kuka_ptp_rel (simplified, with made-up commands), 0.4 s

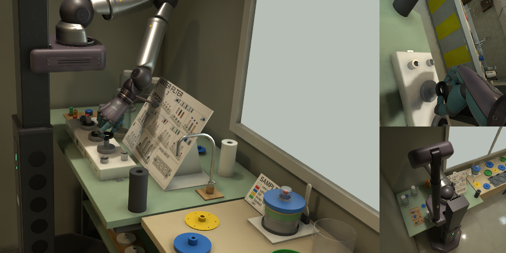R joints -5 81 -37 127 49 26 69, 123 -172 101, -20 28 -94, -82 -57 1, 24, tips 16 20 107, 17 73 107, 6 45 64, -10 42 57, -22 41 51. Torso joints 885. Base. Camera -364 -1664 744, 45 82 -35, 89 -45 8

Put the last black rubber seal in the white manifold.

PTP_REL {A1 0.18, A2 0.90, A3 0.87, A4 -0.66, A5 0.47, A6 -0.44, A7 0.37}
GRIP(8.6)
